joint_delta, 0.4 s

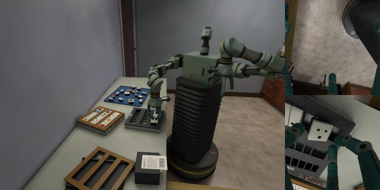R joints 87 -3 -78 44 -141 119 158, 618 12 98, -2 1 -100, 88 47 -1, 39, tips 0 -60 147, 11 6 147, -9 5 146. L joints 117 58 -81 121 -114 139 -74, 356 280 295, 0 0 -100, 0 -100 0, 142, tips 0 82 147, 71 -41 147, -71 -41 147. Torso joints 324. Base. Camera 1262 573 658, -62 -65 -43, -72 70 -1

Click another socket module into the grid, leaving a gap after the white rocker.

R503507487514512510454501t500500500i500500500m499500500 B500500500
